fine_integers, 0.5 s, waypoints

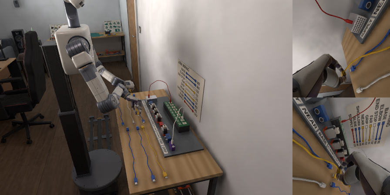R 391 -148 74, 2 -62 -78, 98 -13 13, 4, tips 14 33 125, 15 60 126, 7 45 63, -10 43 56, -22 42 51. L 391 232 75, 5 62 -78, -99 -8 -14, 4, tips 15 -33 124, 16 -60 125, 7 -45 63, -10 -43 55, -22 -42 50. Base. Camera 211 -1336 850, 18 86 -48, 97 -22 -4
39130,-14843,7370,19634,16403,-5498,450,1367,3281,12485,1549,5952,12605,668,4510,6257,-998,4254,5584,-2181,4154,5093,39064,23196,7496,-19158,16774,5291,429,1453,-3317,12427,1575,-6012,12523,675,-4481,6284,-1006,-4326,5546,-2208,-4197,5046,0,0,0

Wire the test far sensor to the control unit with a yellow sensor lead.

40544,-15453,10112,22900,14158,-2307,0,1569,4583,12086,1717,4653,12211,665,4513,6248,-992,4314,5524,-2113,4065,5161,40576,21821,10293,-22526,14374,2120,0,1634,-4417,12133,1746,-4969,12209,670,-4453,6294,-1025,-4374,5526,-2172,-4196,5041,-1,-22,-2
